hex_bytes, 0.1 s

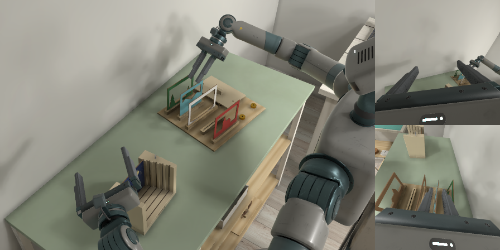R 69 1032 1351, -50 68 -54, -74 0 68, 30. L -192 815 681, -30 11 95, 86 -41 32, 128. Base. Camera 1223, 3 70 72, 100 -4 0

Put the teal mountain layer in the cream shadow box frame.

7F97FD809800800800C47800800800800800800000800800800
